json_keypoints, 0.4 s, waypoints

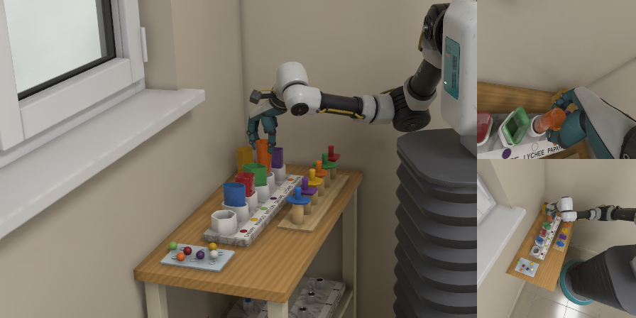R 404 -478 138, 0 0 -100, 54 -84 0, 35, tips 14 20 124, 24 70 126, 6 70 125, -10 42 56, -22 42 51. Base. Camera 576 1447 809, -5 -94 -34, -100 7 -5
{"arm": {"points": [404.1, -477.2, 258.2, 388.8, -454.4, 138.2, 418.8, -500.7, 138.3], "thumb": [14.4, 20.1, 124.5], "index": [23.7, 70.4, 125.6], "middle": [6.4, 70.2, 125.4], "ring": [-10.0, 42.0, 56.0], "little": [-22.0, 42.1, 51.0]}, "base": [0.0, 0.0, 0.000]}

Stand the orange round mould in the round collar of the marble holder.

{"arm": {"points": [405.1, -478.8, 239.2, 393.9, -462.3, 119.1, 415.9, -496.2, 119.2], "thumb": [15.4, 32.1, 122.5], "index": [22.8, 64.1, 124.4], "middle": [6.4, 64.8, 124.0], "ring": [-10.5, 41.5, 56.6], "little": [-21.6, 42.1, 50.9]}, "base": [0.0, -0.1, 0.000]}
